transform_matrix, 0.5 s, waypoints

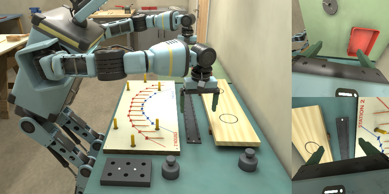R 653 -321 950, 0 0 -100, -99 -13 0, 110. L 649 312 961, -2 0 -100, 99 -11 -2, 110. Base. Camera 531 -1129 1406, -8 89 -45, 100 8 -2
right matrix: 0.131 -0.991 -0.002 0.653 -0.991 -0.131 0.003 -0.321 -0.004 0.002 -1.000 0.950; gripper: 0.110
left matrix: 0.114 0.993 -0.015 0.649 0.993 -0.114 0.002 0.312 0.000 -0.016 -1.000 0.961; gripper: 0.110
base: 0.000 0.000 0.000

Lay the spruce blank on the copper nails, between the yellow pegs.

right matrix: 0.025 -1.000 0.000 0.702 -1.000 -0.025 0.003 -0.295 -0.003 0.000 -1.000 0.950
left matrix: 0.022 1.000 -0.008 0.703 1.000 -0.022 0.011 0.299 0.011 -0.008 -1.000 0.949
base: 0.001 -0.002 0.000
